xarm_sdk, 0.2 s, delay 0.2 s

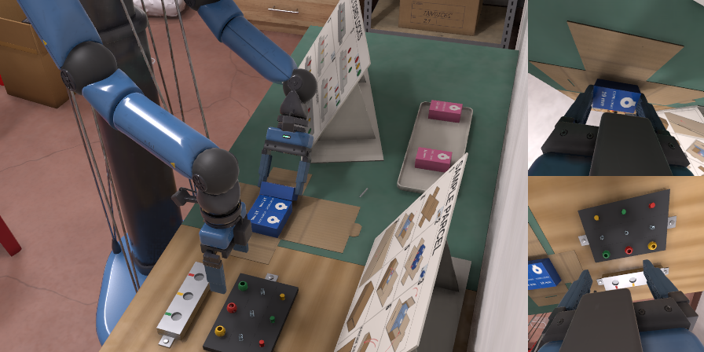R 566 -82 96, 1 0 -100, 60 -80 0, 94. L 377 150 34, 40 -54 -74, 80 60 0, 74. Base. Camera 1336 -426 1012, -67 37 -65, 53 84 -6
right.set_servo_cartesian([565.7, -82.2, 96.2, 180.0, -0.3, 36.7])
right.set_gripper_position(850)
left.set_servo_cartesian([376.9, 149.7, 33.9, 179.7, 42.1, 126.6])
left.set_gripper_position(673)
base.move(0.0, 0.0, 0.0)

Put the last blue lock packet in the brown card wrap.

right.set_servo_cartesian([569.5, -81.0, 94.2, 180.1, 0.0, 36.7])
left.set_servo_cartesian([375.0, 148.3, 16.3, 180.6, 40.1, 127.0])
left.set_gripper_position(809)
base.move(0.5, 0.2, 0.0)
